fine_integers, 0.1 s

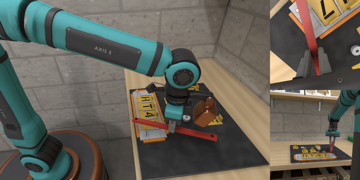R 630 76 82, 1 0 -100, 8 100 0, 15. Camera 605 -294 507, -21 77 -60, 97 24 -3
62984,7645,8216,1279,31286,-21,1528

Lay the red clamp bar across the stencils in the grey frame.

57809,11922,8443,8047,30366,-42,0
